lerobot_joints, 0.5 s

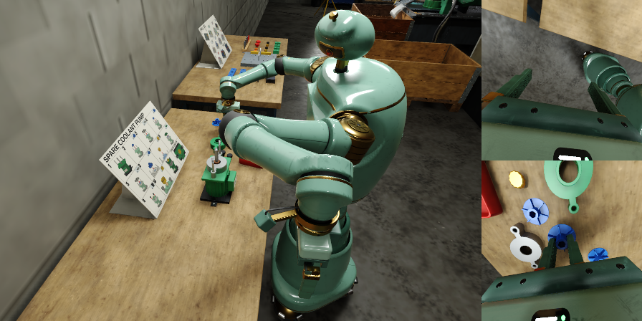R joints 71 61 -79 95 -132 95 99, 478 -364 71, 0 0 -100, 100 -6 0, 22. L joints 111 14 68 109 25 129 5, 205 579 360, 0 0 -100, 0 -100 0, 110. Torso joints 318. Base. Camera 299 899 853, 7 -78 -63, -99 -10 2
{"right_j1.pos": 71.2, "right_j2.pos": 60.6, "right_j3.pos": -78.9, "right_j4.pos": 94.9, "right_j5.pos": -132.2, "right_j6.pos": 94.5, "right_j7.pos": 99.1, "right_grip.pos": 20, "left_j1.pos": 111.0, "left_j2.pos": 14.1, "left_j3.pos": 67.9, "left_j4.pos": 109.4, "left_j5.pos": 24.6, "left_j6.pos": 129.4, "left_j7.pos": 5.3, "left_grip.pos": 100, "t1.pos": 317.8, "forward.pos": 0.0, "left.pos": 0.0, "turn_left.pos": 0.0}

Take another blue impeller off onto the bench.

{"right_j1.pos": 65.9, "right_j2.pos": 58.3, "right_j3.pos": -78.8, "right_j4.pos": 89.8, "right_j5.pos": -132.6, "right_j6.pos": 87.7, "right_j7.pos": 99.8, "right_grip.pos": 0, "left_j1.pos": 110.9, "left_j2.pos": 14.0, "left_j3.pos": 67.9, "left_j4.pos": 109.4, "left_j5.pos": 24.6, "left_j6.pos": 129.4, "left_j7.pos": 5.3, "left_grip.pos": 100, "t1.pos": 317.8, "forward.pos": 0.0, "left.pos": 0.2, "turn_left.pos": 0.0}
